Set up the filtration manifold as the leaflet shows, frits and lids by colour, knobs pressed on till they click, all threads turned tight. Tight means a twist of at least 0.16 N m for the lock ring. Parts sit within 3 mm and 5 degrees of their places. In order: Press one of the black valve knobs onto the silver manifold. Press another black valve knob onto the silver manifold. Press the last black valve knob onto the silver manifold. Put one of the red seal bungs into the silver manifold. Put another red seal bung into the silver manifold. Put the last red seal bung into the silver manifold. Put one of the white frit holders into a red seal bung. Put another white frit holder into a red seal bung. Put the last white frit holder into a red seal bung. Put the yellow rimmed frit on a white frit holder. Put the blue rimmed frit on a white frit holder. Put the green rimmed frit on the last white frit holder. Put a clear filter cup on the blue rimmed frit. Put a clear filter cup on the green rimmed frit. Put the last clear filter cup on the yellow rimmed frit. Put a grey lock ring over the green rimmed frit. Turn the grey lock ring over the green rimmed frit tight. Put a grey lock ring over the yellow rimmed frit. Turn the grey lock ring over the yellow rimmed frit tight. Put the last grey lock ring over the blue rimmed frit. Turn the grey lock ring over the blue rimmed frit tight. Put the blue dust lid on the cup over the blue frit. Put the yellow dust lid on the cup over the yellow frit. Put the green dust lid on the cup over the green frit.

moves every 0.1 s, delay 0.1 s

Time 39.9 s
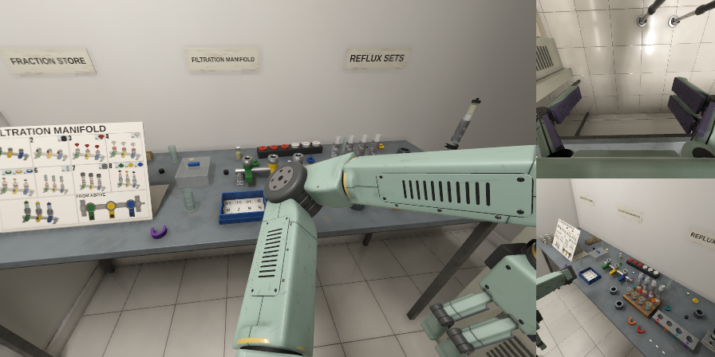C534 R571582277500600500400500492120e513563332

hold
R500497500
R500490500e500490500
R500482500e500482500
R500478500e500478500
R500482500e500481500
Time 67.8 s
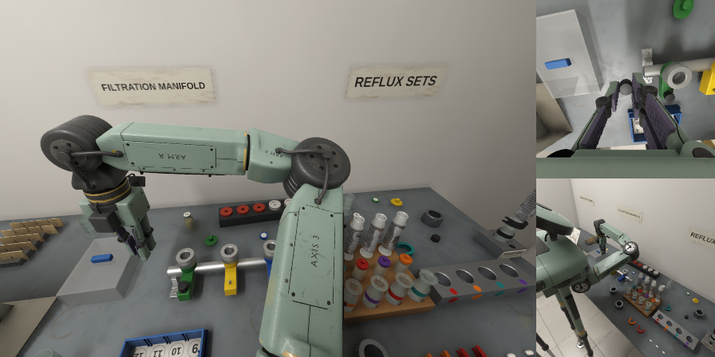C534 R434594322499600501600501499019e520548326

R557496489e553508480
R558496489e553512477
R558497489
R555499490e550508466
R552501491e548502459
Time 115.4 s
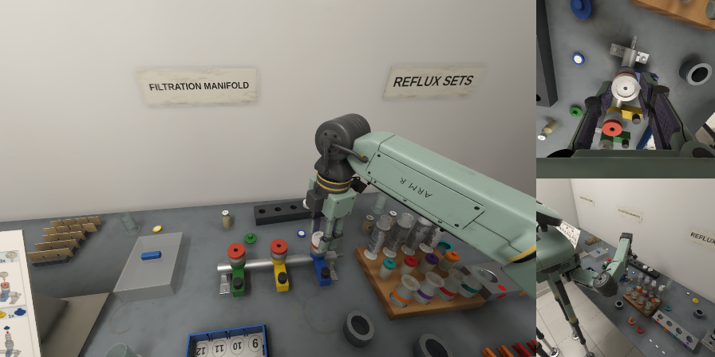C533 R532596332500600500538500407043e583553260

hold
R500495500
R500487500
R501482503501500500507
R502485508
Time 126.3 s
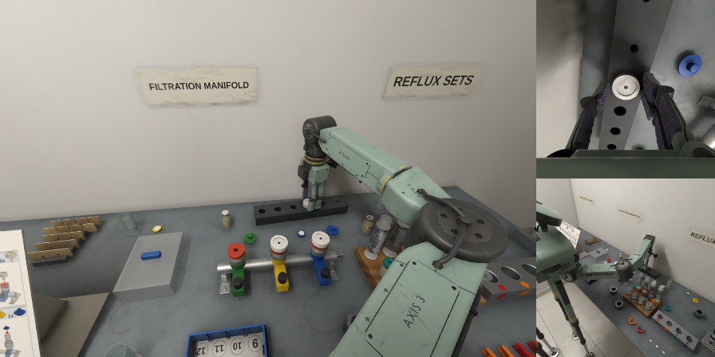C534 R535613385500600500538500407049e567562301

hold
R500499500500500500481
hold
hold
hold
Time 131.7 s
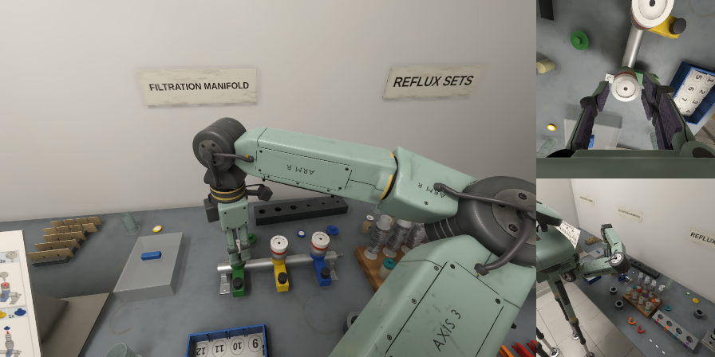C534 R482596326500600500538500408049e566547294

R497480503500500500497
R492482508
R483487517
R475492526e474495526
R467496534e468508539
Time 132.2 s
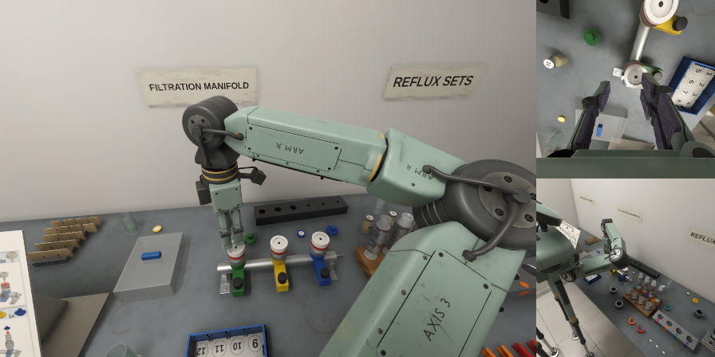C533 R477588331500600500538500408046e561542296

R463499537e463511541
R459503538e460505536
R458506534e459500529
R456511531e458502527
R455516527e458505524
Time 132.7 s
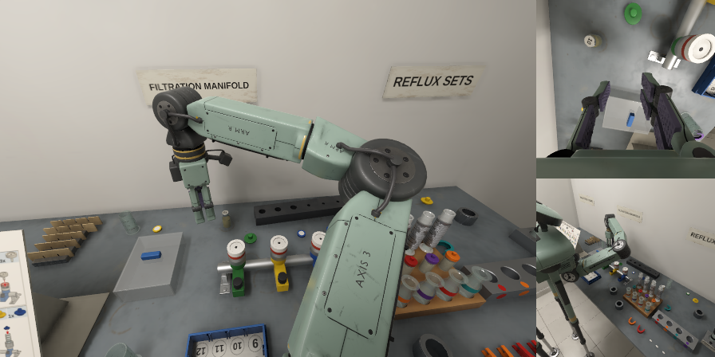C533 R457589349500600499538499408046e541544315

R454520523e458508522
R453523519e459511520
R453525516
R454528513
R455528511
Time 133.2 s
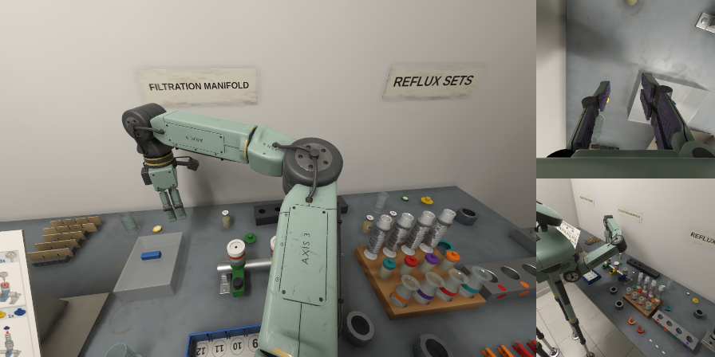C534 R433600359501600499538499408046e519549326

R456529509
R462525508
R469521506
R479514504
R487509502
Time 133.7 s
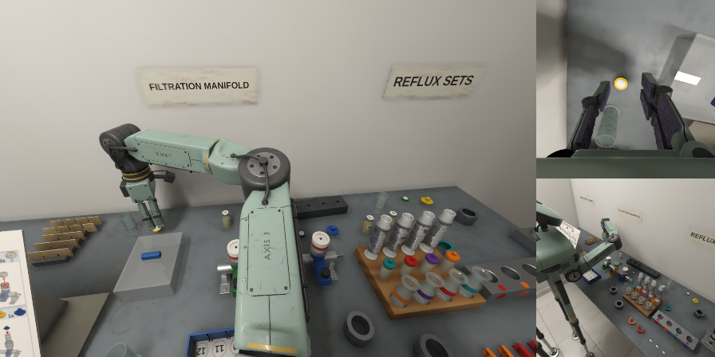C534 R414612364501600499538499408046e499556331

R494504501
R498501501
hold
hold
hold
R501509501
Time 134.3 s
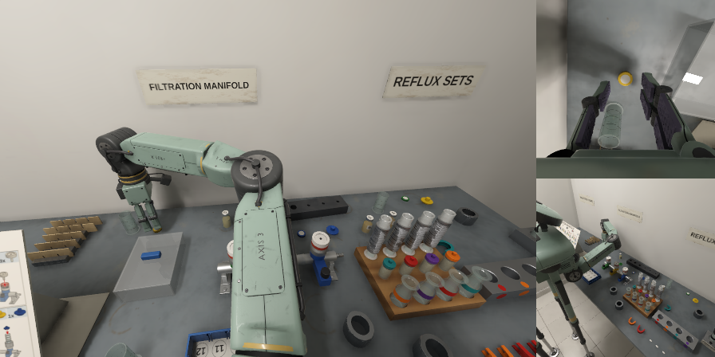C534 R412614364500600500538500408046e496557332

R501518501500500500489
R501521501
R500515500
R500509500
R500503500
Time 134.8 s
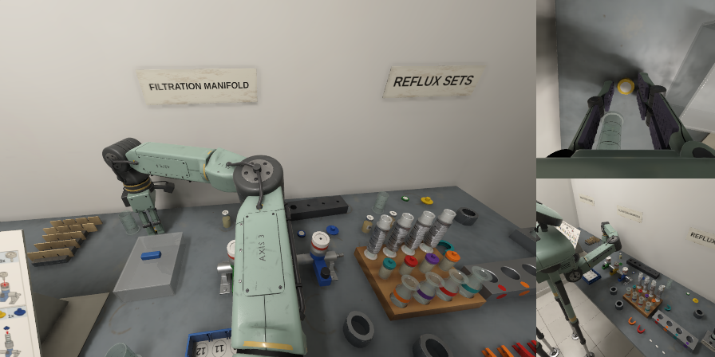C534 R412621364500600500538500408035e496560333

hold
R500499500500500500483
hold
hold
hold
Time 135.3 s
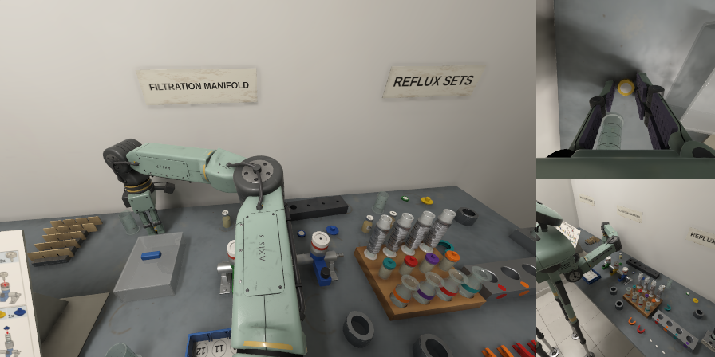C534 R412621364500600500538500407028e496561333

hold
hold
hold
hold
R500490500
R502480500
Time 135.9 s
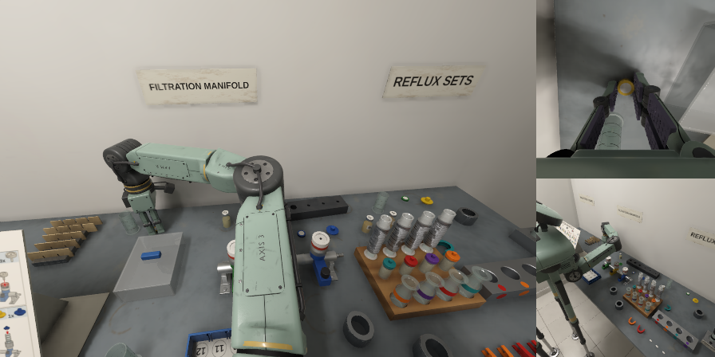C534 R412621364500600500538500408024e496561333

R510474499
R521474497
R534473496
R544472495e542487492
R549472495
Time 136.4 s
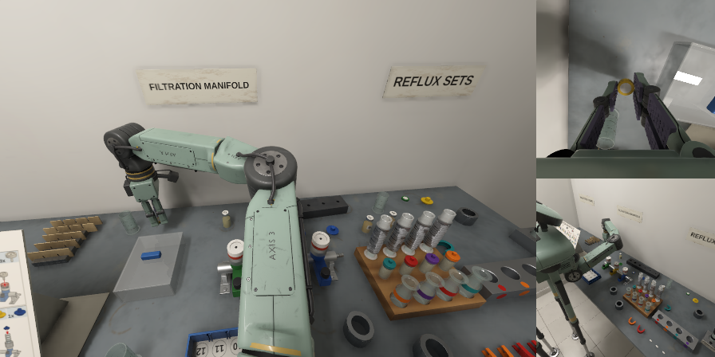C534 R420609363500600500538500408024e504554331

R551473494
R552475492
R552477491
R552479489
R552481485e545495477
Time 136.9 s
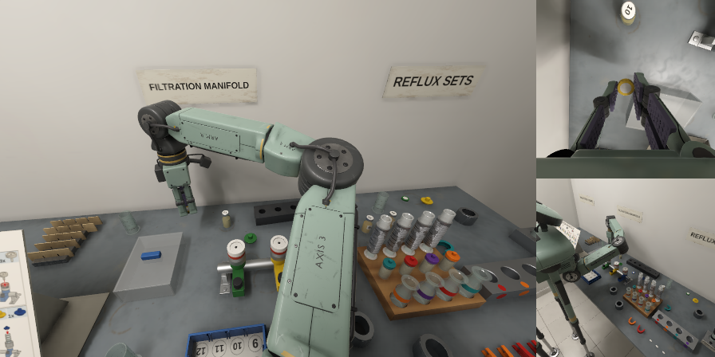C533 R446596360500600501538501407024e528547323

R554484482e546498474
R553487479e546500471
R551490477499500500500
R551492474
R550495472
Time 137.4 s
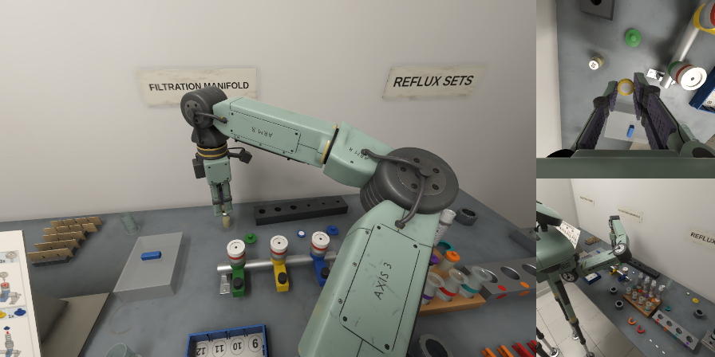C534 R473588350499600501538501407024e552546308

R551498469
R548499468e537513460
R545500470
R537500475
R529500480
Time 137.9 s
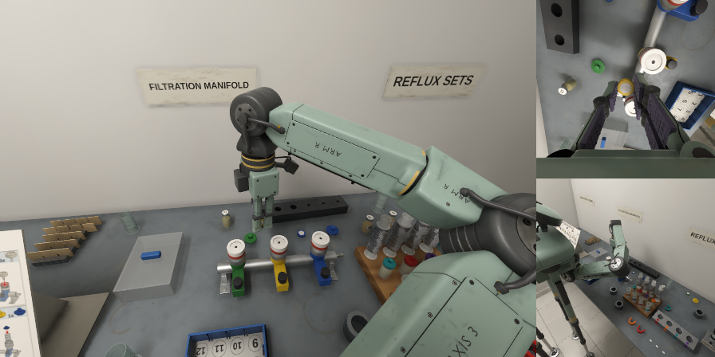C533 R498586335499600501538501408024e571550288

R518501488
R510501494
R504500498
hold
hold
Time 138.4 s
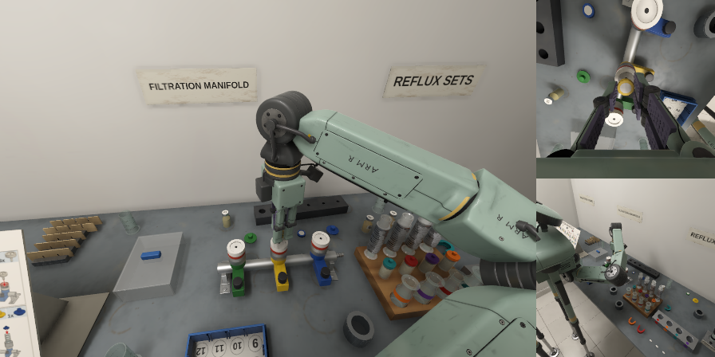C534 R507586329500600500538500408024e577553279

R500500500
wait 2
R500509500e501497495
R501518500e502493489
R501519500e502496491
R501514500
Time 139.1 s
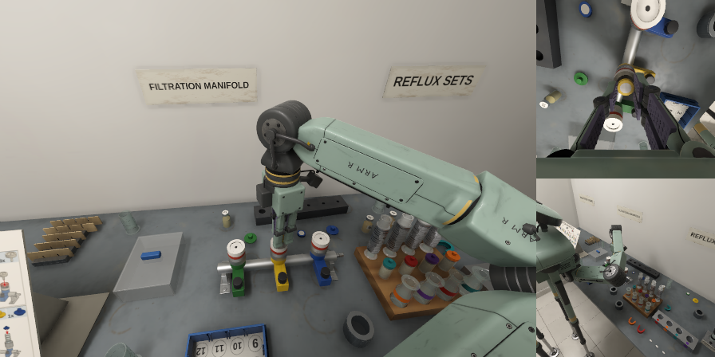C534 R507591329500600500538500407024e577552277

R500507500
R500503500
hold
hold
R500502500500500500511
hold
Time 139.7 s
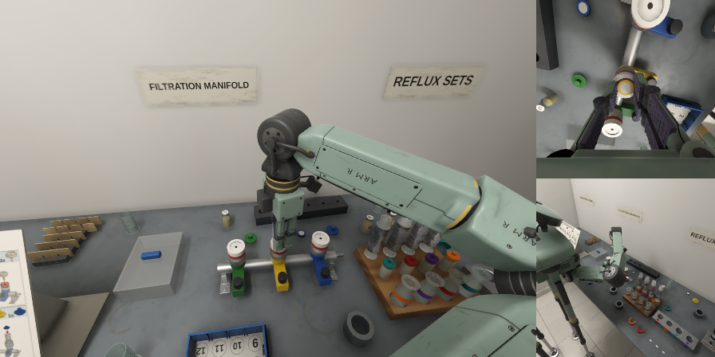C533 R507593329500600500538500408024e578552276

hold
hold
hold
hold
R500498500
R500489500
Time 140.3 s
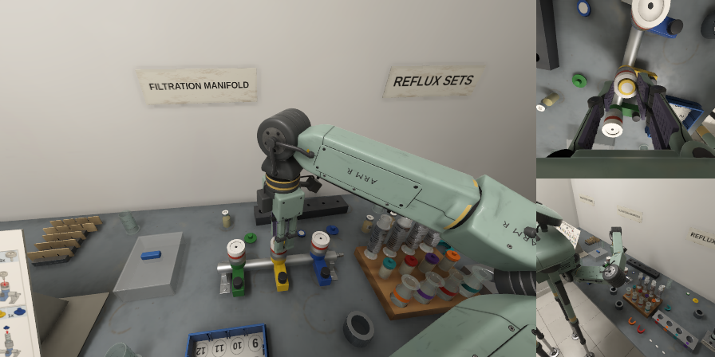C533 R507593329500600500538500408035e578552276

R502484503500500500511
R507485509
R513493520
R518501529
R523507536
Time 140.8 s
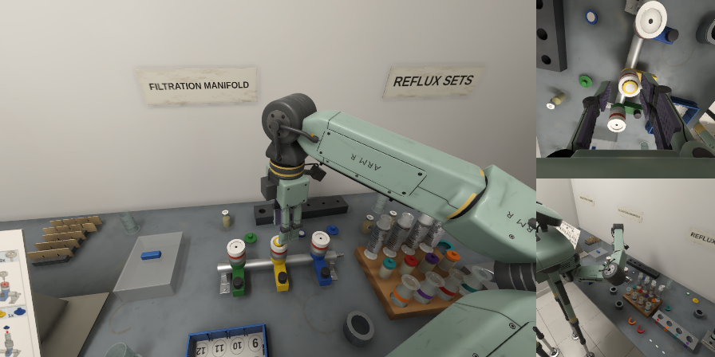C533 R510588333500600500538500407046e577550277

R526511542
R526516542
R525524540
R521532532e502522512
R514539522
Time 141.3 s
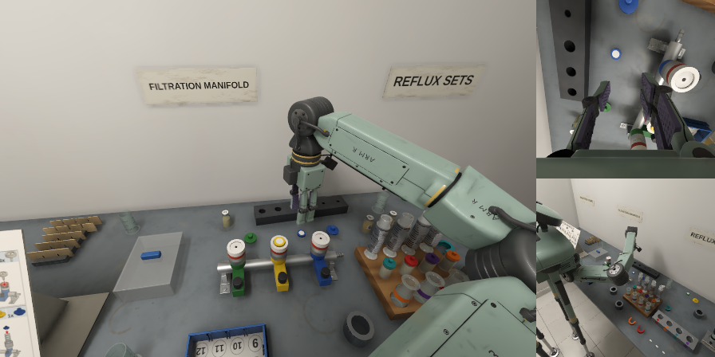C534 R522595353499600499538499408046e576555284

R508539513
R502534505
R500524501
R500514500
R500507500
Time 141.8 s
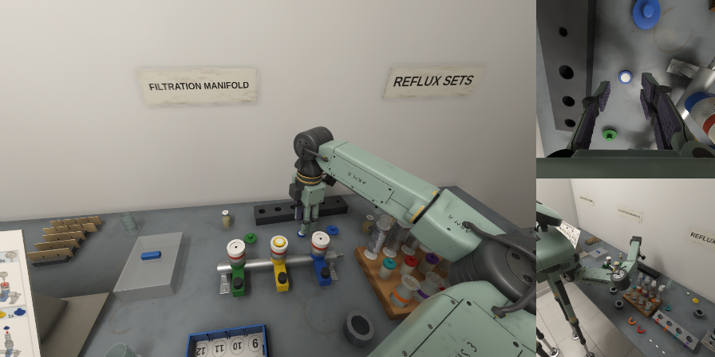C534 R526612359500600500538500408046e577565286

hold
hold
hold
R500509500
R500518500500500500490
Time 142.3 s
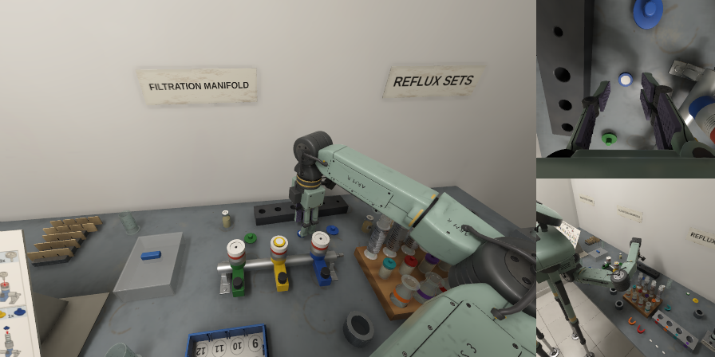C533 R526614360500600500538500408046e578566286

R500520500
R500515500
R500508500
hold
hold
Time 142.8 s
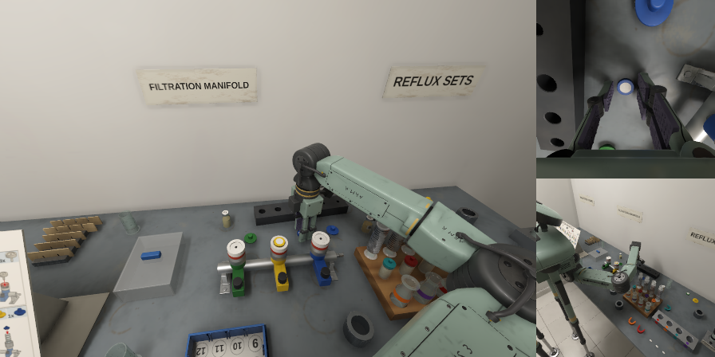C534 R526621360500600500538500407036e578569286

R500499500500500500483
hold
hold
hold
hold
hold
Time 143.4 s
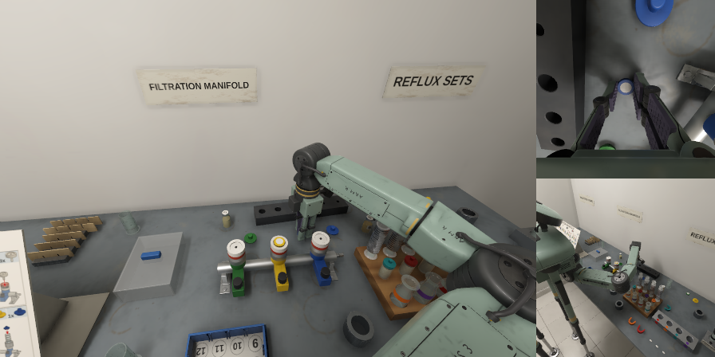C534 R526621360500600500538500407024e578569286

hold
hold
R500490500
R501479499
R506467495
R512461491
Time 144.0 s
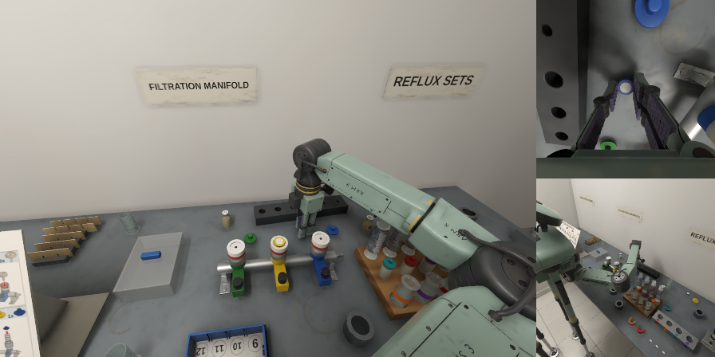C534 R526617359500600500538500408024e578567286

R519456485e503473478
R522455481e502467472
R520456476
R515460471
R504471466
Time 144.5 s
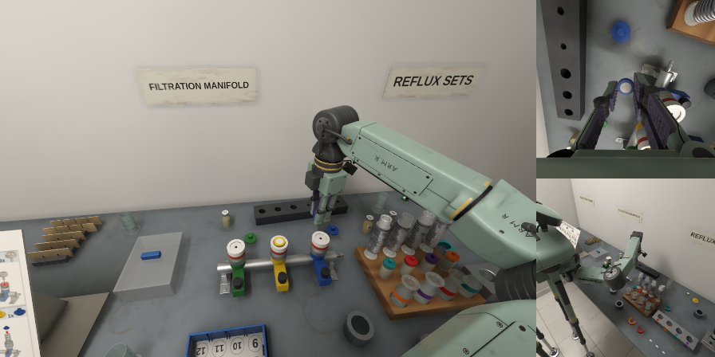C533 R535595351500600501538501407024e579554274

R494481463
R488491466
R487498473
R490501484
R494501492
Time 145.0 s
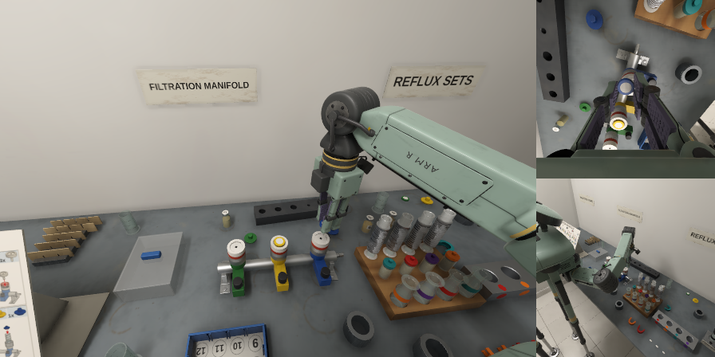C533 R533586334500600501538501408024e581549262

R497501497
R499500498
hold
R500500500
hold
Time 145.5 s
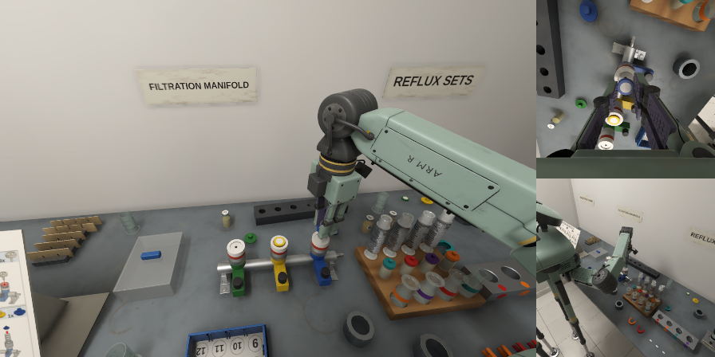C533 R531586332500600500538500408024e581549260

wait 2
R500509500
R501518500
R501520500
R500515500
R500508500
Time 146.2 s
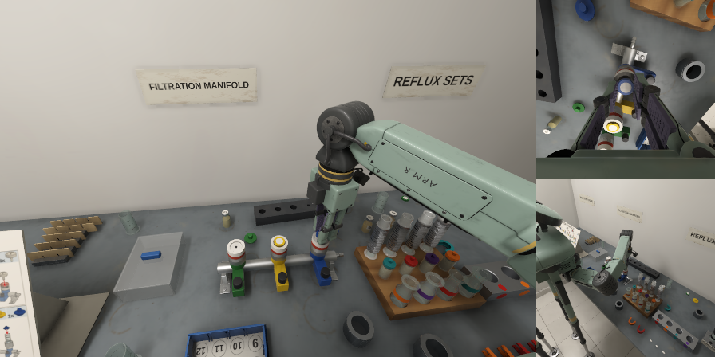C534 R532591332500600500538500407024e582551260

hold
hold
R500502500500500500512
hold
hold
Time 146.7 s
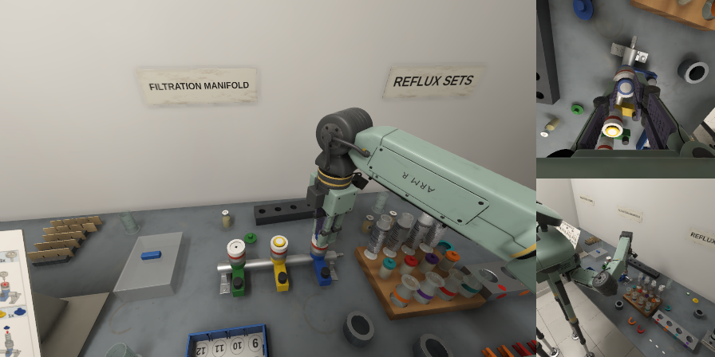C533 R532593332500600500538500407025e583552260

hold
R500500500
R500493500
R501486501500500500511
R506484506
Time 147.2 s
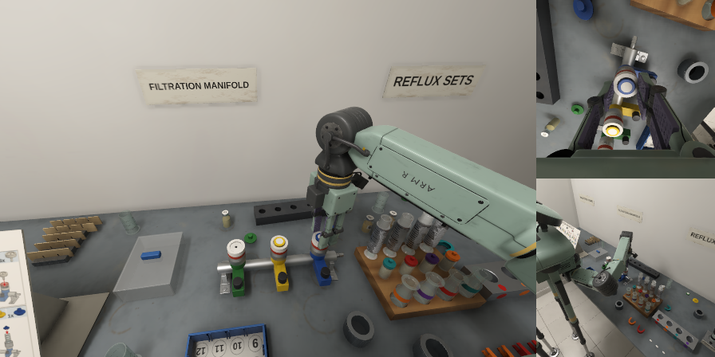C534 R532592332500600500538500407036e582552260

R512489512500499500500
R520496520
R527500526500499500500
R532503532500499500500e500509517
R534505535501498499500
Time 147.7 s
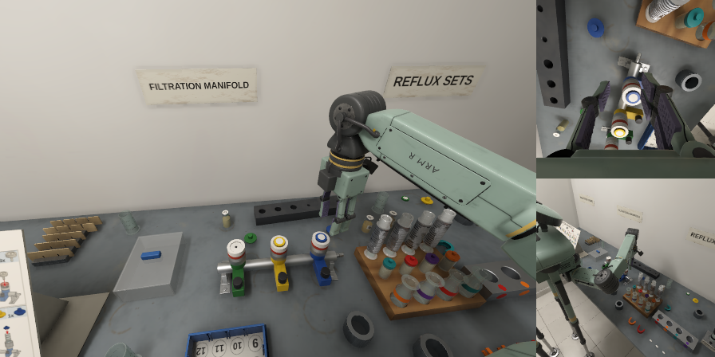C533 R539588340500600500539500408047e581551264

R534506534501498499500
R531506531
R524505523
R517503517
R509501509
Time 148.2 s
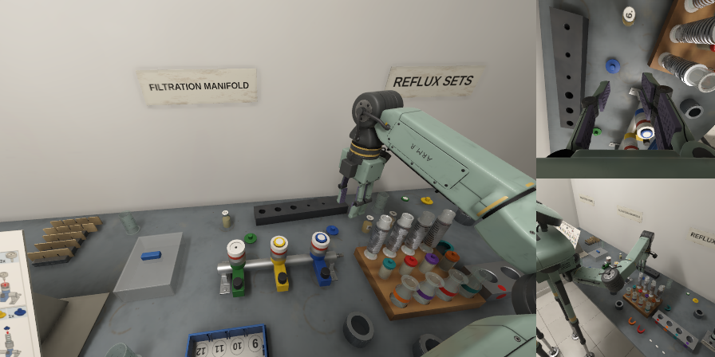C534 R555591356499600500541500409047e580555273

hold
hold
R500500500
R500500500500499500500 B500499500
B501496500
